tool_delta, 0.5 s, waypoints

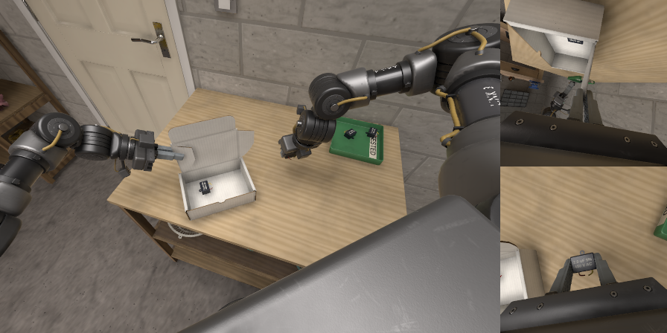R 131 560 487, -12 91 40, 95 0 30, 39. L -211 510 433, 84 49 24, -27 -1 96, 5. Base. Head -24 53. Camera 666, 0 80 61, 100 0 0

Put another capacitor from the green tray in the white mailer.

R487369495498500504492 L504500502500501499495 B500500501
